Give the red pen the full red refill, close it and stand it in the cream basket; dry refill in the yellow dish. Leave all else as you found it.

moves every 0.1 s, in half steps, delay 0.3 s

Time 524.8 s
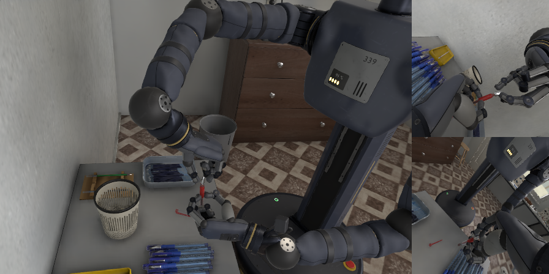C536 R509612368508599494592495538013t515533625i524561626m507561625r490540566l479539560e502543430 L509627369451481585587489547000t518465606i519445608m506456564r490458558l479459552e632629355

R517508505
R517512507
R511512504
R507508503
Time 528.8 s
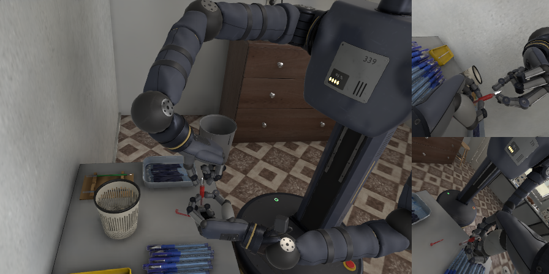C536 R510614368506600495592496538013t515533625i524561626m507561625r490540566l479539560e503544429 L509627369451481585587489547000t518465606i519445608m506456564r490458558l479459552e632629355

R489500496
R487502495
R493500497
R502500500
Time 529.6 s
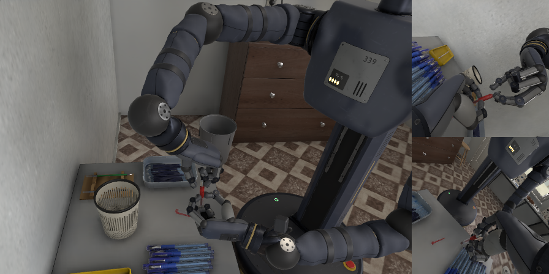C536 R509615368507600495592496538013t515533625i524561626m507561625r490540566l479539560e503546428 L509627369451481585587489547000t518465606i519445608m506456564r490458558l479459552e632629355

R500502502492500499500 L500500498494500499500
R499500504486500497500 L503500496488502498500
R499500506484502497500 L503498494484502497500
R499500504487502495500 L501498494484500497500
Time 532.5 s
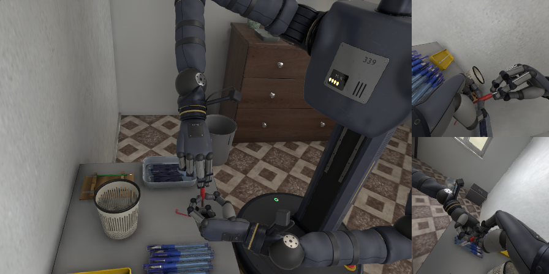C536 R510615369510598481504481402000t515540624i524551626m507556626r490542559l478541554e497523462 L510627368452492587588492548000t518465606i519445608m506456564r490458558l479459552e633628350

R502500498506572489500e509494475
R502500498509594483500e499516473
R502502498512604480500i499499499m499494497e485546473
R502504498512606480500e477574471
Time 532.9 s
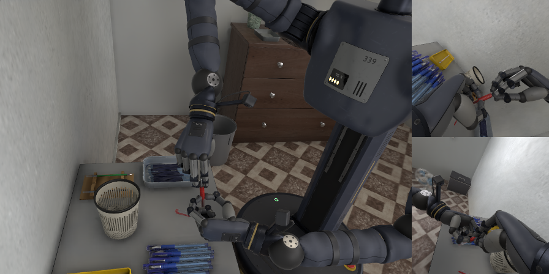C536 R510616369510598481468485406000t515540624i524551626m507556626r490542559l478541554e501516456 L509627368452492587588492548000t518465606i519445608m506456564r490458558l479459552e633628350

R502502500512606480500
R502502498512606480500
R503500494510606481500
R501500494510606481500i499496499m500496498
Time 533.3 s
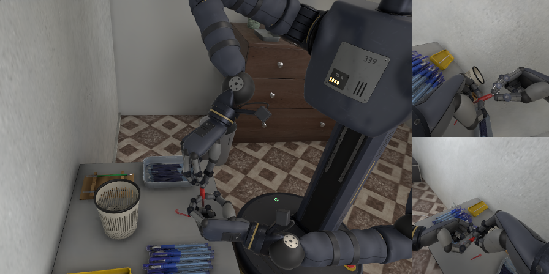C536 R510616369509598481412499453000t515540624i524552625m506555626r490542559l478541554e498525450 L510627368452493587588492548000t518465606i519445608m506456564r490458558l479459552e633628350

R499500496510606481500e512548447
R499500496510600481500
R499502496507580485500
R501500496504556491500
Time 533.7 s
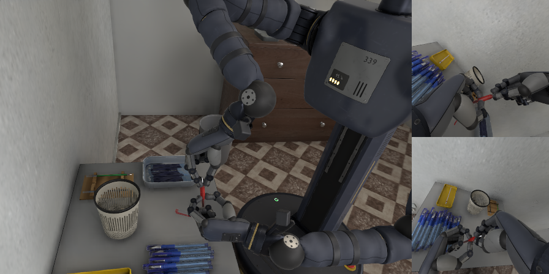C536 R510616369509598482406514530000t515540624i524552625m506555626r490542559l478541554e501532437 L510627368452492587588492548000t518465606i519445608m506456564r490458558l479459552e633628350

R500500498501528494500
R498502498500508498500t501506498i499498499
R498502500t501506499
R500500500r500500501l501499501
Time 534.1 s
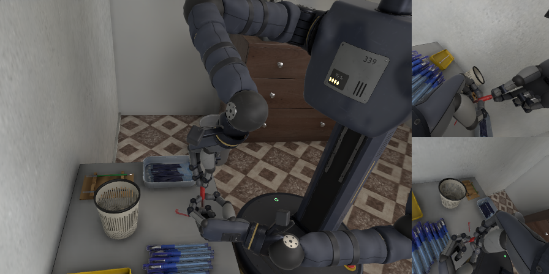C536 R510616369509598482442520579000t515540624i524551625m506556626r490542559l478541554e503539430 L510627368452493587588492548000t517465606i519445608m506456564r490458558l479459552e633628350

Rt500504499i500498500m500497499l500500501
Rt500501499i500499500m500499500r501500500l500501500
Rt500499499i500501500m500501500r500500499l500501499
Rt500498500i500502500m500502500l500500499
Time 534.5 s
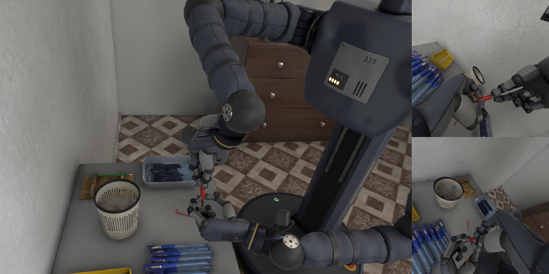C536 R510616368509598482445520581000t515540625i523552625m506556626r490542559l478541554e503540430 L510627368452493587588492548000t517465606i519445608m506456564r490458558l479459552e633628350

Rt500497500i500504500m500504500
Rt500496500i500506500m500505500
Rt500493499i501511499m500507499r500500502l501499503
Rt500495500i500508500m500503500l501499504
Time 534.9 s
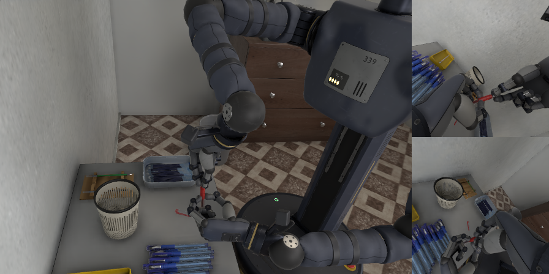C536 R510616368509598482445520581002t515538624i524553626m506557626r490542559l478541554e503540430 L510627368452492587588492548000t517465606i519445608m506456564r490458558l479459552e633628350

Rm500501500l500500503
Rr500500502l500500502
R500500500500494502500r500500502l500500502
R500500500497472506500
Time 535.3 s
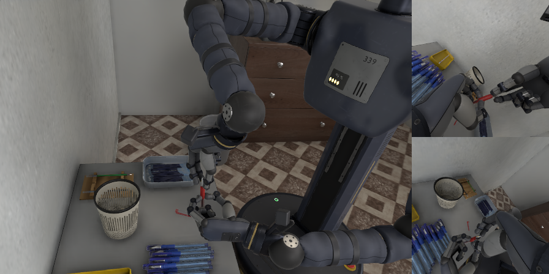C536 R510616368509598482445520581016t515532624i524562625m506564625r490541561l479540556e503540430 L509627368452493587588492548000t518465606i519445608m506456564r490458558l479459552e633628350

R500500500494448509500r500500502
R502500502491422515500r500500502l501499501e488474532
R502500502490402519500
R500498502490394519500r500499501
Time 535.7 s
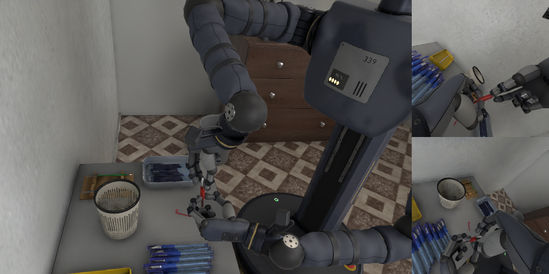C536 R510616368509598482437520575017t515531625i524563626m506563626r490541563l478540558e503539430 L509627368452493587588492548000t518465606i519445608m506456564r490458558l479459552e633628350

R500498502490394519500r500499501e479478567
R502500502488394520500
R502500502488394520500e480490584
R500500502490394519500
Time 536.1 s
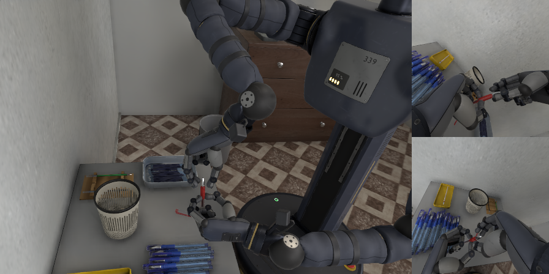C536 R510616368510598482402513517017t515531625i524563626m506563626r490541565l479539560e499535440 L510627368452493587588492548000t518465606i519445608m506456564r490458558l479459552e633628350

R498500502490394519500
R498500502488392518500
R496498499486394518500
R496498499486400518500
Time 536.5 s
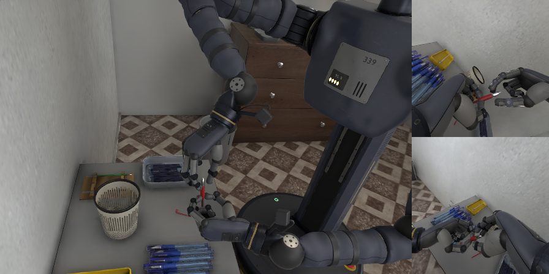C536 R510616369509598483420497440017t515531625i524563626m506563626r490540566l479539560e495532457 L510627368452493587588492548000t518465606i519445608m506456564r490458558l479459552e633628350

R496498497489406516500
R497496495489406516500e521454441
R496496497488402518500e509492451
R497502504492398519500e495530462
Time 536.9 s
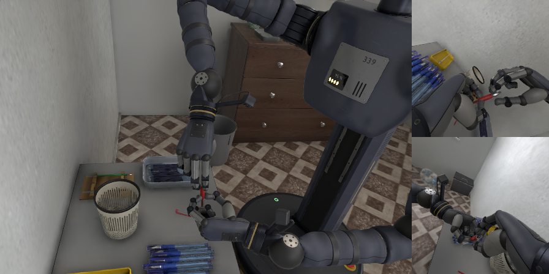C536 R510616369509598482488483402017t515531625i524563626m506563626r490540566l479539560e495527465 L509627368452493587588492548000t518465606i519445608m506456564r490458558l479459552e633628350

R498502502492394519500e488558467
R498502500492394519500e486576465
R496502497490394519500e494574454
R496500497490394519500
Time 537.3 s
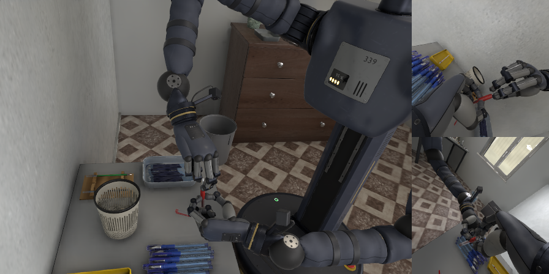C536 R510616369509598481560479422017t515531625i524563626m506563626r490540566l479539560e498523454 L510627368452493587588492548000t518465606i519445608m506456564r490458558l479459552e633628350

R501500496490394519500
R503498494493412517500
R503498494494436511500e519512453
R502498498497462506500
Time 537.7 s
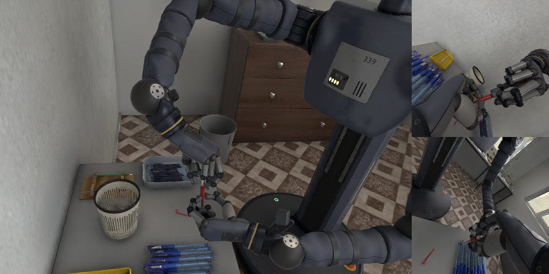C536 R509616369509598482599489492017t515531625i524563626m506563626r490540566l479539560e497537444 L509627368452493587588492548000t518465606i519445608m506456564r490458558l479459552e633628350

hold
hold
hold
Rt500506500i500494500m500494500
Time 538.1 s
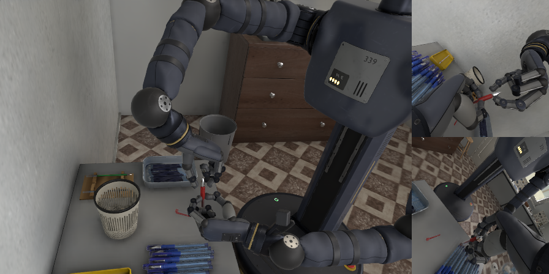C536 R509616369510598482591499541017t515531625i524563626m506563626r490540566l479539560e501539433 L510627368452493587588492548000t518465606i519445608m506456564r490458558l479459552e633628350

hold
Rt500506500i500494500m500494500
Rt500505500i500494500m500494500
Rt500505500i500494500m500494500
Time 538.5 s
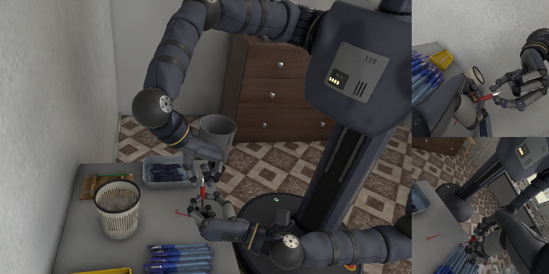C536 R510616369510598482591499542012t515533625i524561626m506560626r490540566l479539560e501539433 L510627368452493587588492548000t518465606i519445608m506456564r490458558l479459552e633628350

Rt500501499m500496499
Rt500505498i499498499m500498498r500500499l500500499
Rr500500497l500500498
R500500500500506500500t500508498i499498499m500497499l500500497
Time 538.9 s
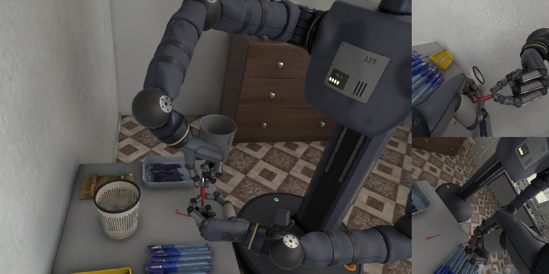C536 R510616369510598482591499542001t515538625i524554626m506554627r490540566l479539560e501539433 L510627368452493587588492548000t518465606i519445608m506456564r490458558l479459552e633628350

R500500500503528496500r500500497
R500500502504556491500
R498500502507582485500t500505499m500496498r500501498l500501498
R500500502510600481500
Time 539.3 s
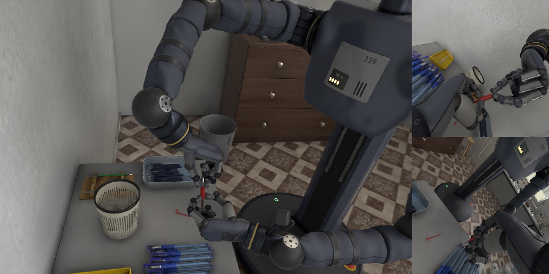C536 R510616368509598482593498538000t515539624i524554626m506554626r490540563l479539557e501539433 L510627368452493587588492548000t518465606i519445608m506456564r490458558l479459552e633628350

R500500502510606479500t500507498i499496499
R502500502508608479500r500501499
R502500502508608479500l500500499
R502500502510608479500r500500499
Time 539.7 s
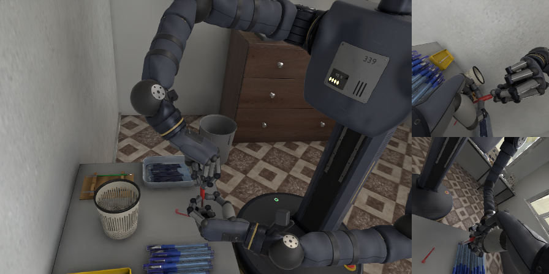C536 R509616369509598483596487474000t515538625i524554626m506554626r490541561l478540555e496539446 L509627368452493587588492548000t518465606i519445608m506456564r490458558l479459552e633628350

R502500500510608481500
R502498498510608481500
R502498498510608481500
R502500500510608481500
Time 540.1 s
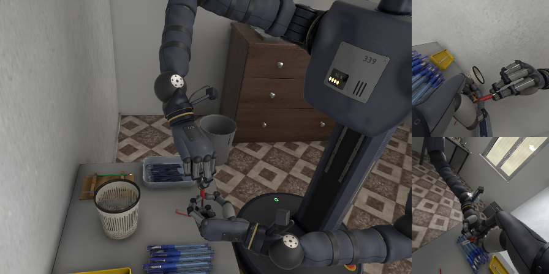C536 R510616369510598482544480413000t515539625i524553626m506554626r490542560l478540554e494532462 L509627368452493587588492548000t518465606i519445608m506456564r490458558l479459552e633628350

R500502500510608481500e534450437
R498500500512608482500e518486448
R500502500512606482500e497526463
R502502502514606480500e484558468
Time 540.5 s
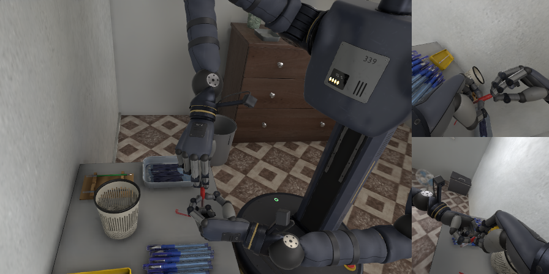C536 R510616368510598481464486408000t515539625i524554626m506554626r490541560l478540554e500517457 L510627368452492587588492548000t518465606i519445608m506456564r490458558l479459552e633628350

R502502502514608480500
R504502501514606480500
R505500495512606480500
R503500494510608479500e509552443
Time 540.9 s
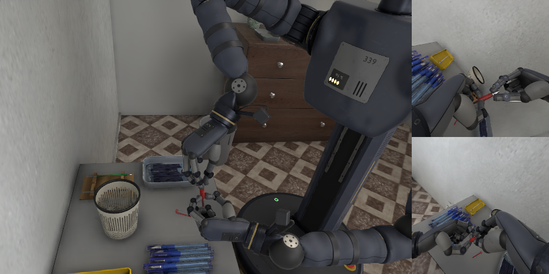C536 R510616369510598481407502463000t515539625i524554626m506554626r490541560l478540554e500521448 L509627368452493587588492548000t518465606i519445608m506456564r490458558l479459552e633628350

R501500496512608480500e500574457
R500502498512598480500
R502502498509576485500
R502500498506550491500
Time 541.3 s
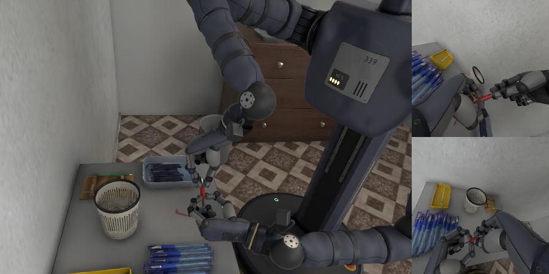C536 R510616369509598481411516542000t515539625i524554626m506554626r490541560l478540554e502529436 L510627368452493587588492548000t518465606i519445608m506456564r490458558l479459552e633628350

R502500500503524496500
R500500500t501506499i500497499m500497499
hold
Rt501506498l501500500
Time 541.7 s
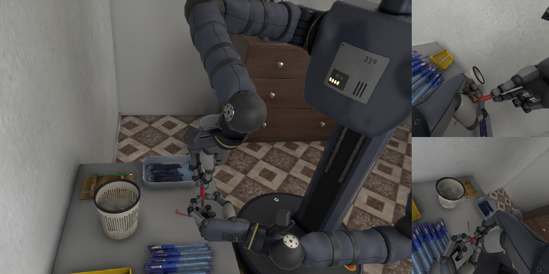C536 R510616368509598482444520580000t515539625i524554626m506554626r490541560l478540554e503539430 L510627368452493587588492548000t518465606i519445608m506456564r490458558l479459552e633628350

Rt500504499i499498499m500498499
Rt500501500i499500500m500499500l500500501
Rt500499500i500501500m500501500l499500500
Rt500498500i500503500m500503500
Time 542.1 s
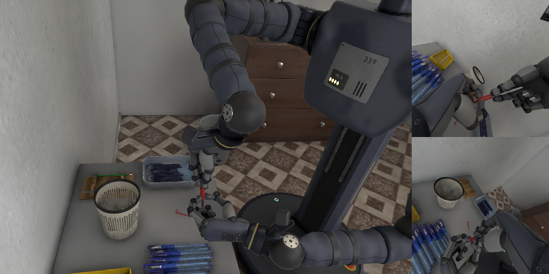C536 R510616368509598482445520581000t516539625i525553626m507554626r490541560l479540554e503539429 L510627368452493587588492548000t518465606i519445608m506456564r490458558l479459552e633628350

Rt500496500i500504500m500504500
Rt500495500i500506500m500505500r500500501l501500500
Rt500493499i500509499m500509499r500500502l501500502
Rt500496499i500506499m500506499r500501503
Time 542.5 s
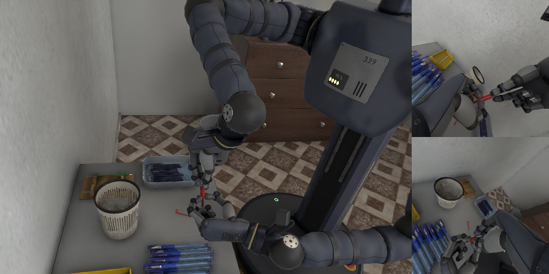C536 R510616368509598482444520581004t515537625i524556626m507556626r490541560l478540554e503539429 L510627368452493587588492548000t518465606i519445608m506456564r490458558l479459552e633628350

Rm500503499r500501503l500500503
Ri499500500r500500502
R500500500498494500500i500499500m500499500r500500502l500500502
R500500500497472506500
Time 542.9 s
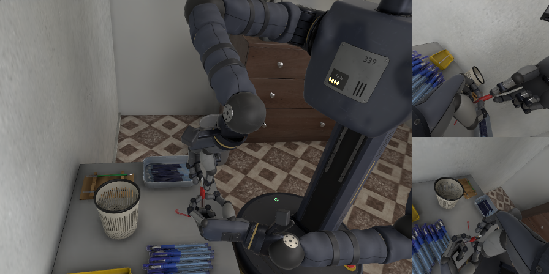C536 R510616368509598482444520581018t515531624i524564625m507564625r490542562l478540556e503539429 L509627368452493587588492548000t518465606i519445608m506456564r490458558l479459552e633628350

R500498502494444511500i500499500r500499502
R500498502491418515500l501500501
R500500502490400519500e483470548
R502500502490394521500r500499501
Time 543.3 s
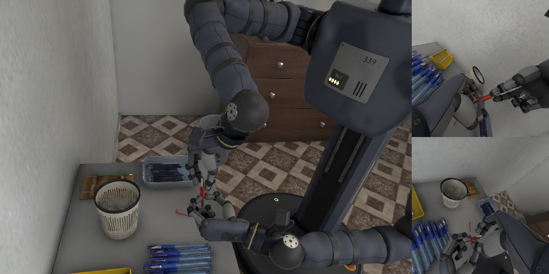C536 R510616368509598482432520571017t515531624i524563625m507563625r490542564l478540558e503538430 L509627368452493587588492548000t518465606i519445608m506456564r490458558l479459552e633628350

R502498502490394521500l500499501e479478567
R500500502490394519500
R500500502488394518500e480490584
R500500502488394520500
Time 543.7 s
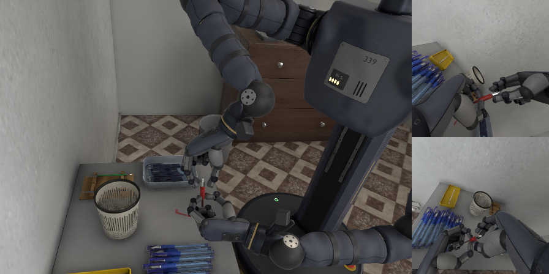C536 R510616369509598482401510504017t515531624i524563625m507563625r490540566l479540559e499533440 L510627368452493587588492548000t518465606i519445608m506456564r490458558l479459552e633628350

R500500502488394518500e483512590
R498500502488394518500
R496500501488396518500e506468532
R496498499488400518500
